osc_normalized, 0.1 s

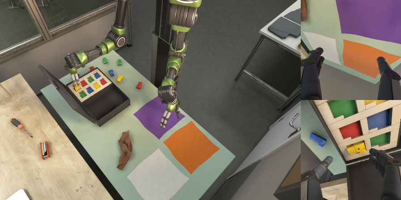R 557 -257 984, 17 -1 -99, 24 97 3, 89, tips 0 -54 145, 12 52 146, -12 53 147. L 281 427 980, 33 34 -88, -94 6 -33, 126, tips 0 75 145, 12 -74 147, -12 -74 147. Base. Camera 790 743 2084, -39 -39 -83, -74 67 3

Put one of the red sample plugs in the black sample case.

[-0.018, -0.023, 0.005, 0.017, -0.065, -0.094, -0.43, 0.000, 0.000, 0.000, 0.000, 0.000, 0.000, 0.000, 0.000, 0.000, 0.000, 0.000, 0.000, 0.000, 0.000, 0.000, -1.00, 0.000, 0.000, 0.000, 0.000, 0.000, 0.000, 0.000, 0.000, 0.000, 0.000, 0.000, 0.000]
